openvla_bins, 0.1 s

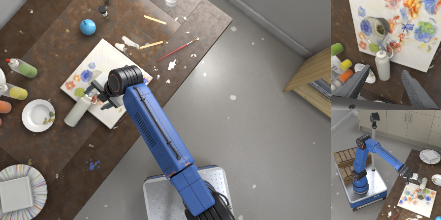R -282 -44 1018, -57 19 80, 65 70 30, 80. Camera 1148, 0 -11 -99

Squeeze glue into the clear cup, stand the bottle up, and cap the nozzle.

114 135 134 133 130 120 159
